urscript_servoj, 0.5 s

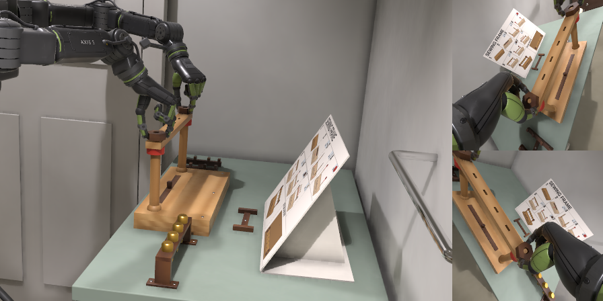R joints 86 33 -91 101 60 -60 47, 529 -42 230, 0 0 -100, 87 49 0, 22, tips 15 20 124, 15 71 125, 6 45 63, -10 43 56, -22 42 51. L joints 88 65 -94 98 93 -49 -6, 523 284 233, -1 0 -100, -80 61 1, 22, tips 15 -21 124, 15 -72 126, 7 -45 63, -10 -43 56, -22 -42 51. Torso joints 463. Base. Camera 867 -1336 547, -13 96 -25, 99 15 7
servoj([1.4939, 0.5678, -1.5840, 1.7619, 1.0433, -1.0450, 0.8201]) # right
rq_move(195) # right
set_thumb([0.015, 0.020, 0.124]) # right
set_index([0.015, 0.071, 0.125]) # right
set_middle([0.006, 0.045, 0.063]) # right
set_ring([-0.010, 0.043, 0.056]) # right
set_little([-0.022, 0.042, 0.051]) # right
servoj([1.5432, 1.1385, -1.6336, 1.7044, 1.6193, -0.8485, -0.1111]) # left
rq_move(197) # left
set_thumb([0.015, -0.021, 0.124]) # left
set_index([0.015, -0.072, 0.126]) # left
set_middle([0.007, -0.045, 0.063]) # left
set_ring([-0.010, -0.043, 0.056]) # left
set_little([-0.022, -0.042, 0.051]) # left
set_torso([0.463])
set_base([0.000, 0.000, 0.0000])

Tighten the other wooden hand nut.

servoj([1.5030, 0.3182, -1.5918, 1.6806, 0.8693, -1.6521, 1.7411]) # right
rq_move(235) # right
set_thumb([0.017, 0.026, 0.123]) # right
set_index([0.016, 0.065, 0.124]) # right
set_ring([-0.010, 0.043, 0.057]) # right
set_little([-0.022, 0.042, 0.052]) # right
servoj([1.4316, 0.9150, -1.4360, 1.2321, 2.1023, -1.3664, -1.2970]) # left
rq_move(235) # left
set_thumb([0.016, -0.038, 0.121]) # left
set_index([0.017, -0.056, 0.122]) # left
set_middle([0.007, -0.045, 0.065]) # left
set_ring([-0.011, -0.042, 0.056]) # left
set_little([-0.021, -0.041, 0.051]) # left
set_torso([0.460])
